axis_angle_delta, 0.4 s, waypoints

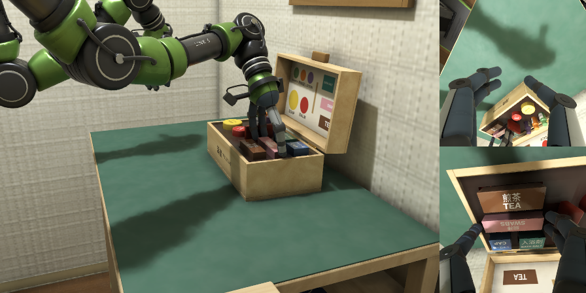R 656 -36 105, 18 -2 -98, 4 100 -1, 104, tips 0 -61 146, 12 60 146, -12 60 147. L 476 260 191, 0 0 -100, 82 58 0, 36, tips 0 27 145, 12 -26 146, -12 -26 146. Base. Camera 268 -795 397, 32 89 -34, 94 -34 0

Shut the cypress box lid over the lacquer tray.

right position: -0.3 -0.1 4.1; rotation: -0.01 0.02 1.00 3.8; gripper: 10.4; thumb: 0.0 0.0 0.0; index: 0.0 0.0 0.1; middle: 0.0 0.0 0.0
left position: 0.0 0.0 0.0; gripper: 3.7; thumb: 0.0 0.0 0.0; index: 0.0 0.0 0.0; middle: 0.0 0.0 0.0
base: 0.0 0.0 0.0
